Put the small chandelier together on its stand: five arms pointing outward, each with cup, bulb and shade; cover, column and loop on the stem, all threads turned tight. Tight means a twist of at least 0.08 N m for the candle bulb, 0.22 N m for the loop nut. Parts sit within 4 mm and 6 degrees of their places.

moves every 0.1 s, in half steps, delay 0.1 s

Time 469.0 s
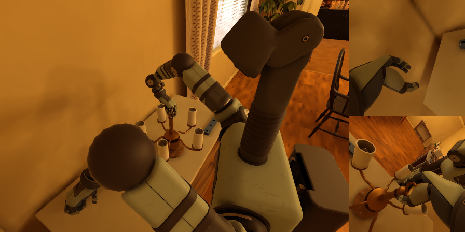C536 R490647450499600501586502449021t513523604i520556605m506556604r491537547e506565415 L427639322499600500587501549038t513486604i520436605m505435605r492466555e481550292

R503504498
R503508498
R502508496t502515495m499493498
R503496498
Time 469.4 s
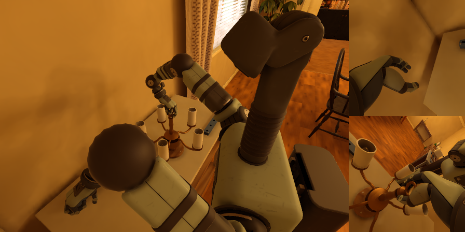C536 R490648450499600501586502449021t512523604i520555605m506556604r491537547e506566415 L427639321499600500587501549038t513486604i520436605m505435605r492466555e481550292

hold
hold
hold
hold
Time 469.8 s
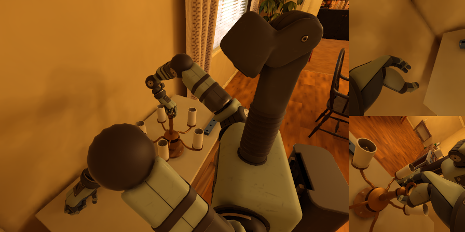C536 R490648450499600501586502449021t512523604i520555605m505556605r491537547e506566415 L427639322499600500587501549038t513486604i520436605m505435605r492466555e481550292

hold
R503498498501546502500
R503500498500594500500t503518495i498491498m500492497
R506500498500612500500
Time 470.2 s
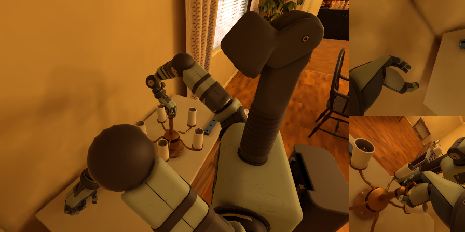C536 R490648450499600502579503439020t513523604i520556605m505556605r491537547e509566418 L427639321499600500587500549038t513486604i520436605m505435605r492466555e481550292

R505500496500614500500
R504498495500614500500i499490497
R504498495500614500500
R504498495502614499500
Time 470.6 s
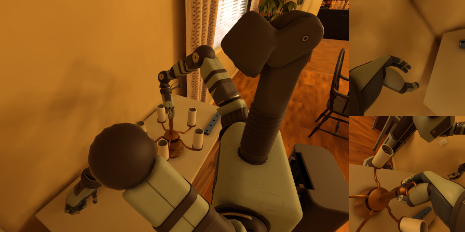C536 R490648450500600502508502400020t513523604i519556605m504556605r491537547e531563432 L428639322499600500587501549038t513486604i520436605m505435605r492466555e481550292

R504498495502612499500
R504498495502612499500
R504498495502614499500e531456464
R504498495502616499500e483444440
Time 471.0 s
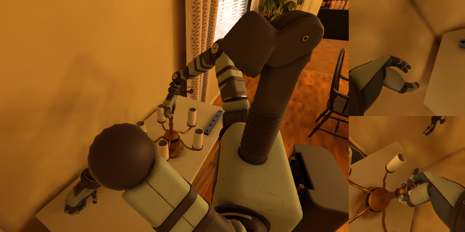C536 R491648450502600501432503427020t512523604i520555605m505556605r491537547e548558433 L427639322499600500587501549038t513486604i520436605m505435605r492466555e481551292

R502498496502614499500e444444425
R502498496502614499500e413452410
R502498496503614500500e396464398
R502498496503612500500
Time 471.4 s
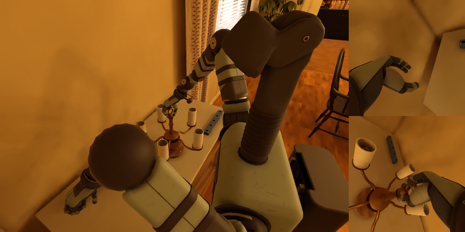C536 R490648450503600499400503502020t511523604i520555605m505556605r491537547e540546418 L427639322499600500587501549038t513486604i520436605m505435605r492466555e481551292

R502498496502606499500t505518494
R502498496502602499500
R502498496502602499500
R502498496502602499500
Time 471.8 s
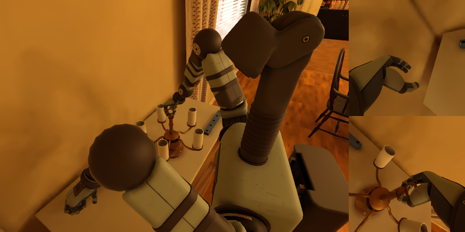C536 R490649450502600497431503572020t512523604i520555605m505556605r491537547e523543397 L427639322499600500587501549038t513486604i520436605m505435605r492466555e481551292

R500498497502604499500
R502498499502608499500e445536443
R502498499502612499500e464528485
R502498499502614499500
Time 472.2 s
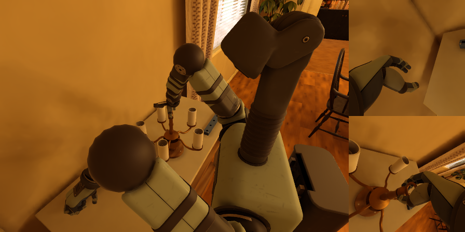C536 R490649450499600497500503600020t512523604i520556605m505556605r491537547e509549380 L427639321499600500587500549038t513486604i520436605m505435605r492466555e481551292

R502498499502616499500
R502498499500616497500
R503498500500614500500
R503498500500614500500
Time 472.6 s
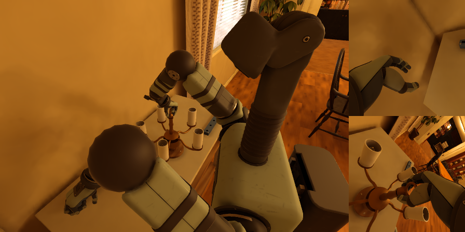C536 R490649450498600499575502566020t513523604i520556605m505556605r491537547e503555385 L427639321499600500587501549038t513486604i520436605m505435605r492466555e481551292

R504498499500614500500
R504498499500600500500
R504498499500574500500
R504496499500544500500
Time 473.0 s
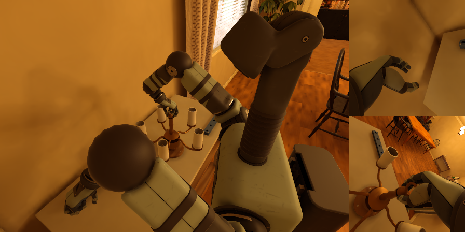C536 R490649450498600501600502493020t512523604i520555605m505556605r491537547e503560403 L427639322499600500587500549038t513486604i520436605m505435605r492466555e481551292

R503496498500518500500
hold
hold
R503494498t502510498i499495499m500495499
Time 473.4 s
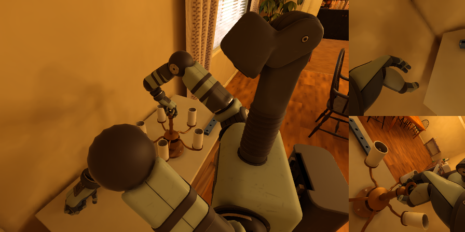C536 R490649450498600501596502473020t512523604i520555605m505556605r491537547e505562408 L427639322499600500587500549038t513486604i520436605m505435605r492466555e481551292

R504490499t500501500i500499500m500499500
R503486498t500499500i500501500m500501500
R503486498500494500500
R503490498500456500500i500501500m500501500
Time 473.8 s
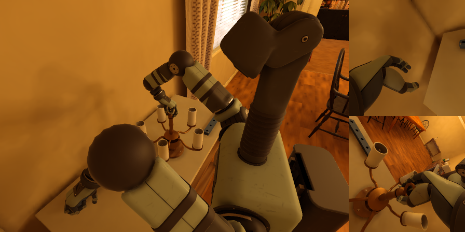C536 R490647450498600501596502473024t512521605i520557605m505557605r491537547e505561407 L427639322499600500587501549038t513486604i520436605m505435605r492466555e481551292

R500496497500414500500t500500499i500501500m500501500
R501498494501394502500t500497500i500505500m500505500
R502498493501392502500t500492500i500508500m500508500r500499503
R502496496502392499500t501490500i500509500m500509500r500497505
